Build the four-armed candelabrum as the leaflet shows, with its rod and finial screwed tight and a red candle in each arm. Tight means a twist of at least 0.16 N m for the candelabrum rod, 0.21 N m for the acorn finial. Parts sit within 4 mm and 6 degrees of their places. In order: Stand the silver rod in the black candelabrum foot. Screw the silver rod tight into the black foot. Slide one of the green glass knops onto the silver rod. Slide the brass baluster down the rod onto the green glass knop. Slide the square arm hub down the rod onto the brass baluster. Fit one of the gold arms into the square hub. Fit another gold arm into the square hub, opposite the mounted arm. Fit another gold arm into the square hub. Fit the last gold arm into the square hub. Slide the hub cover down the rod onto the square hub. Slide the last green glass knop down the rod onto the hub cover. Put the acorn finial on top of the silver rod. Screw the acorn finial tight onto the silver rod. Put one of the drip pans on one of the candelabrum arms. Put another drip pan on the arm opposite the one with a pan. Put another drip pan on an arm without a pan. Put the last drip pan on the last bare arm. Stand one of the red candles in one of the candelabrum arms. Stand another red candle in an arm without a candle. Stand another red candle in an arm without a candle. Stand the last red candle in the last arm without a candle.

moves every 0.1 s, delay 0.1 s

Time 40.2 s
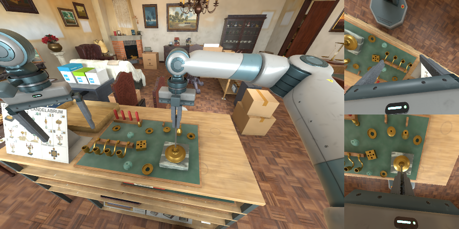C537 R505588344500600500596500472008e588527328 L408576322500600500411500454128e344535274

R501499498500569499500
R501499498500569499500
R501499498500569499500
R501499498500570499500
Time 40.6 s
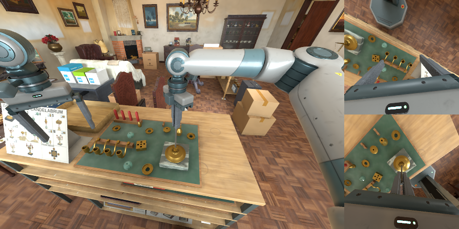C537 R505588344500600500547500412008e588522327 L408576322500600500411500454128e344535274

R501499498500570499500
R501499498500571499500
R501499498500571499500e496482494
R501499498500571499500
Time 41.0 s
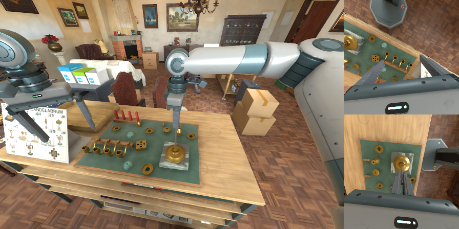C537 R504588344500600500479500402008e588518325 L408576322500600500411500454128e343535274

R501499498500570499500
R501499498500570500500e493480493
R501499498500570500500
R501499498500571500500e491477491
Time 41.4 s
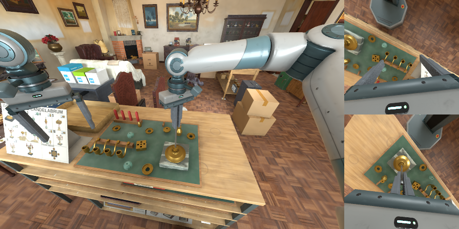C537 R505588344500600500410500457008e587512323 L408576322500600500411500454128e343535274

R501499498500571500500
R501499498499571500500e489477490
R501499498500571500500
R501500498500571500500
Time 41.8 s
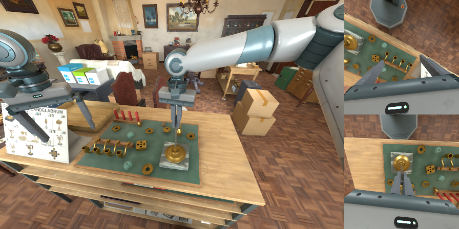C537 R505588344500600500407500536008e585504319 L408577322500600500411500454128e344535274

R501500498500570500500e486476488
R501500498500570500500e482471484
R501500498500568500500e479469482
R501499498500551500500
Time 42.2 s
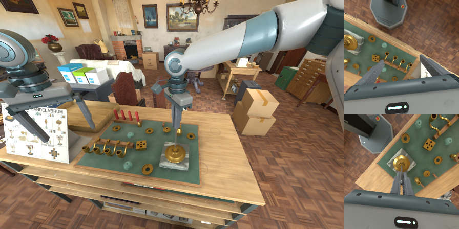C537 R504588344500600500461500592008e581495315 L408576322500600500411500454128e343535274

hold
hold
hold
hold
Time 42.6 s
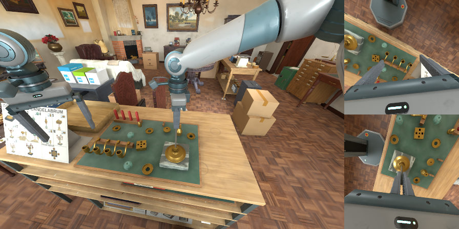C537 R505588344500600500494500600008e577489311 L409576322500600500411500454128e344535274

hold
R501499498500500499514
R501499498500500499511
hold
R501499499500500500500
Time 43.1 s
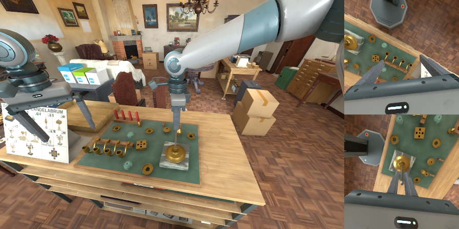C537 R505588343500600500495500600019e577489311 L408576322500600500411500454128e344535274

R501500500500490500500
R501500499500468500500
R501499499500446500500e512522514
R502499499500433500500
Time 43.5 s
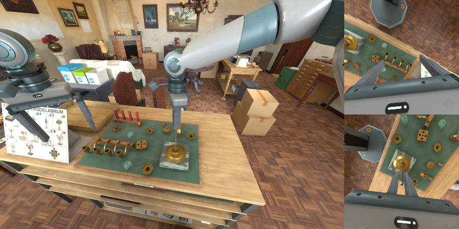C537 R504588344501600500476500597019e578490312 L409576322500600500411500454128e344535274

R502499499500429501500e514528516
R501500499500428500500
R501500499500427500500e510528515
R501500499500427500500
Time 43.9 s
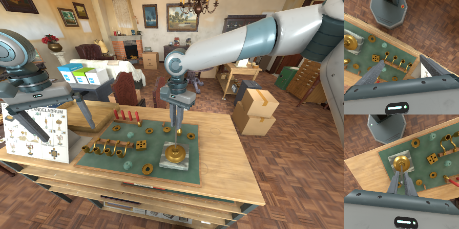C537 R504588344500600500413500549019e583499317 L408576322500600500411500454128e344535274

R501499499499427500500e507526513
R501499499500427500500
R501499499500427500500
R501500498500427500500e503523510
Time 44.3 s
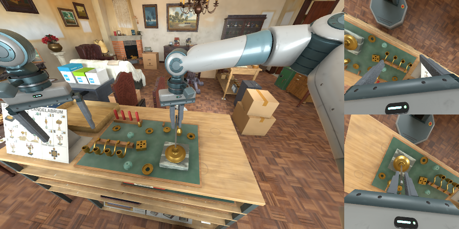C537 R505588344500600500405500468019e586507321 L408576322500600500411500454128e344535274

R501500499500427500500
R501499499500427500500
R501499499500427500500e501522509
R502499499500428500500
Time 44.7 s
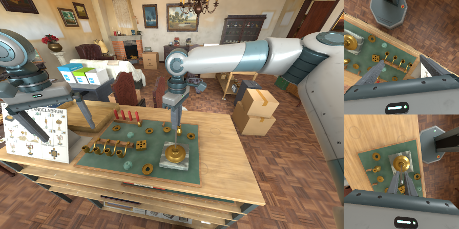C537 R504588344500600500460500408019e587515324 L408576322500600500411500454128e344535274

R501499499500428500500
R501500499500427500500e500519507
R501500499500427500500
R501499499501427500500
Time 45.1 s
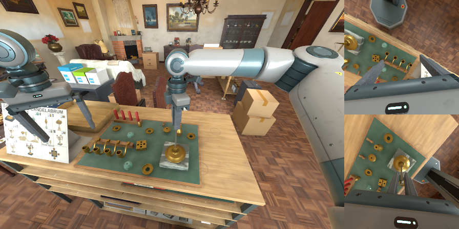C537 R505588344500600500541500409019e588522327 L408576322500600500411500454128e344535274

R501499498500427500500e500517505
R501499499500427500500
R501500498500427500500
R501499499500427500500e498517505
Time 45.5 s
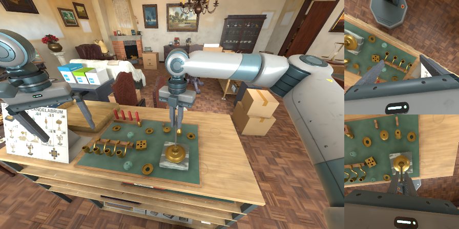C537 R505588344501600500595499469019e588527328 L408576322500600500411500454128e344535274

R501500499500427500500
R501499499500427500500
R501500498500434500500e499513503
R501499499500448500500
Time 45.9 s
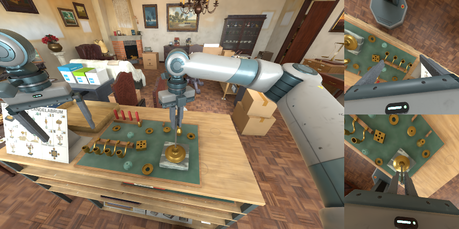C537 R505588344501600500587500550019e587533330 L408576322500600500411500454128e344535274

R501499499500465500500
R501499499500481500500
hold
hold
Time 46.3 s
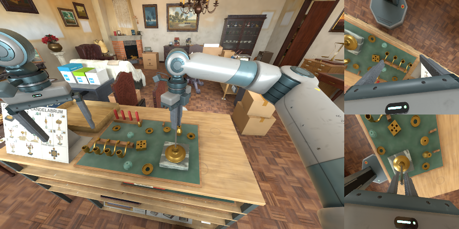C537 R505588344501600500560499580019e587535330 L408576322500600500411500454128e344535274

R501499498500500500482
hold
hold
R501499498500500500500
R501499498500510500500
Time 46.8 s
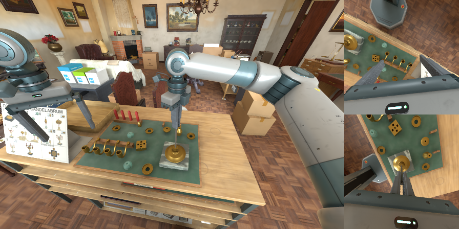C537 R505588344500600500560500580008e587535330 L408576322500600500411500454128e344535274

R501499498500531500500
R501499498500552500500e500490498
R501499498500565500500
R501499498500570500500
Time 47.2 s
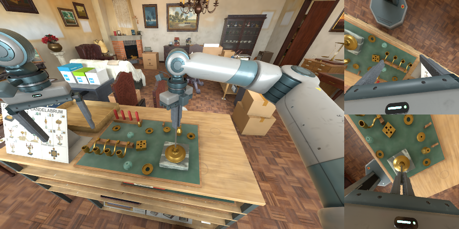C537 R505588344500600500579500561008e587534330 L408576322500600500411500454128e344535274

R501499498500571500500e500487497
R501499498500571500500
R501499498500571500500e499484496
R501499498500571500500
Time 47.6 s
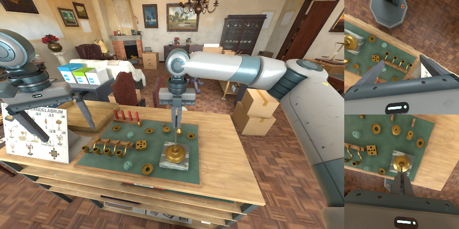C537 R505588344500600500599500486008e588530329 L408576322500600500411500454128e344535274

R501499498500571500500
R501499498500571500500e498483495
R501499498500571499500
R501499498500571499500
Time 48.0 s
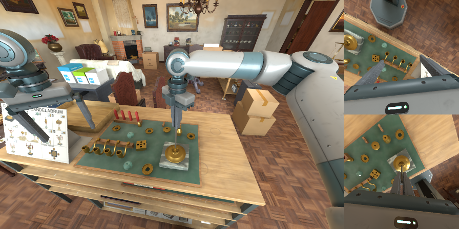C537 R505588344500600500558500419008e588524327 L408576322500600500411500454128e344535274

R501499498500570499500e495482495
R501499498500570499500
R501499498500570499500e495479493
R501499498500571499500
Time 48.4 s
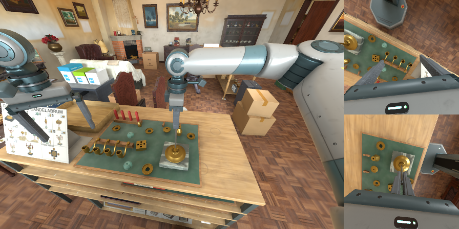C537 R504588344500600500482500402008e588518325 L408576322500600500411500454128e343535274

R501499498500571500500
R501499498500571500500e493479492
R501499498500571500500
R501499498500570500500e491477491
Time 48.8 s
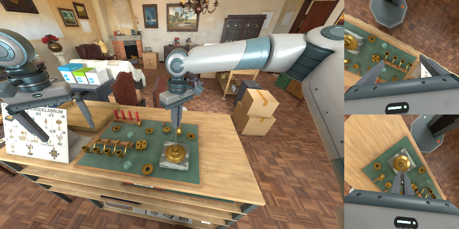C537 R505588344500600500416500446008e587511323 L408576322500600500411500454128e344535274

R501499498500570500500
R501499498500570500500e489477490
R501499498500571500500
R501499498500571500500e487476488
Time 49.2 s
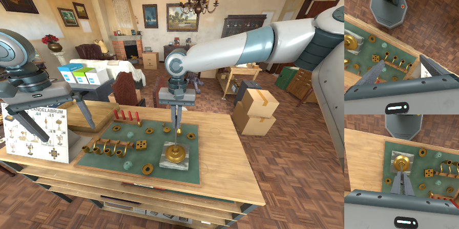C537 R505588344500600501401500513008e585503319 L408576322500600500411500454128e344535274

R501499498500571500500
R501499498500570500500e484475487
R501500498500570500500
R501499498500560500500
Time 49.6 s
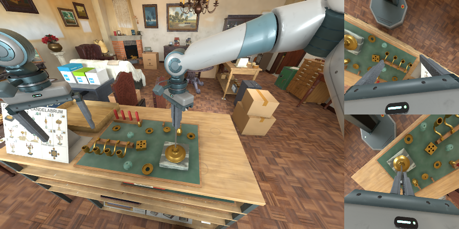C537 R505588344500600500449500586008e581495315 L408576322500600500411500454128e344535274

R501499498500540500500
hold
hold
hold
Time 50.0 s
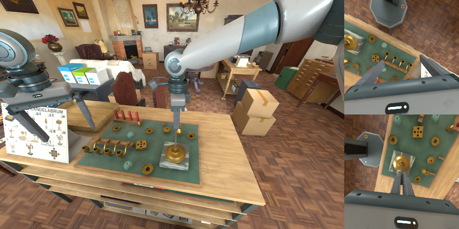C537 R505589344500600500501500600008e578490311 L408576322500600500411500454128e344535274

hold
R501499498500500500514
R501499498500500500512
hold
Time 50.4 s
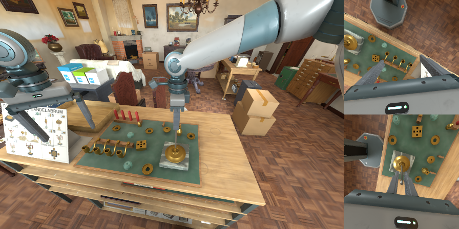C537 R505589343500600500502500600020e577489311 L408576322500600500411500454128e344535274

hold
R501500500500497500500
R501500499500479500500e502508506
R501499499500456500500
R501499499500438500500e512523515
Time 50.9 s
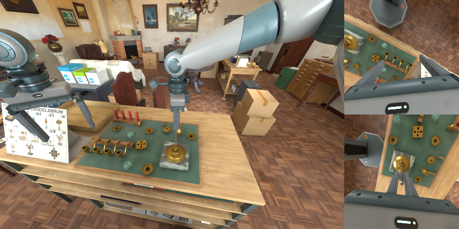C537 R505589344500600500497500600020e578490312 L408576322500600500411500454128e344535274

R502499499500430500500
R502500499500428500500
R501500499500427500500e510528515
R501499499500427500500
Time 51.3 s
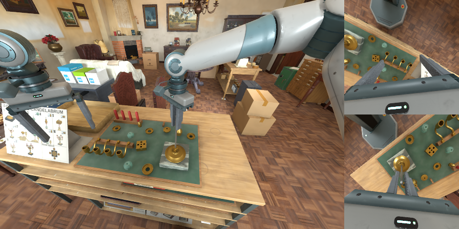C537 R505589344500600500430500571020e582498317 L409577322500600500411500454128e344535274

R501499498500427500500
R501499498500428500500e506526512
R501500499500428500500
R501500499500427500500e503522510
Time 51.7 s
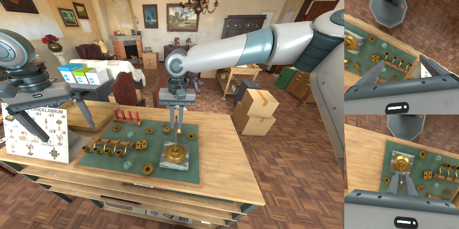C537 R505589343500600500400500496020e586507321 L408576322500600500411500454128e344535274

R501499499500427500500
R501499499500427500500
R501499499500427500500e501522509
R501500499500427500500
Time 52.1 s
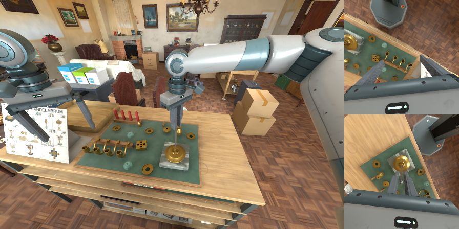C537 R505589344500600500436500423020e587514324 L408576322500600500411500454128e344535274

R501499499500427500500
R501500499500427500500e500519507
R501499499500427500500
R501499499501427500500
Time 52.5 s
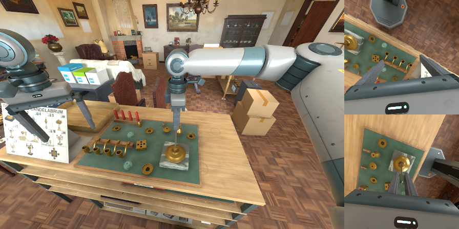C537 R505589344500600499514499401020e588521326 L408576322500600500411500454128e344535274

R501499498501427500500
R501500498500427500500e499519506
R501500499500427500500
R501499499500427500500
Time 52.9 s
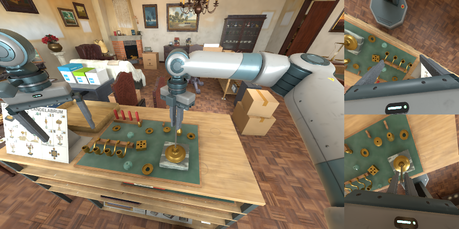C537 R505589344500600500583500444020e588527328 L408576322500600500411500454128e344535274

R501499499500428500500e498514504
R501499499500428500500
R501499498500428500500
R501499498500436500500
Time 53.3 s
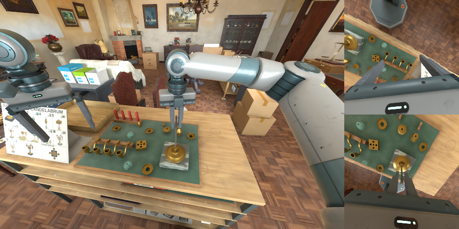C537 R505589344500600500597500524020e588532330 L408576322500600500411500454128e344535274

R501499499500447500500e497511503
R501500499500466500500
R501500499500482500500
hold
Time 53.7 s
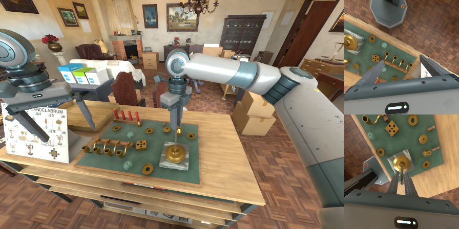C537 R505589344500600500563500577020e587536330 L408576322500600500411500454128e344535274

R501499499500498500481
hold
hold
hold
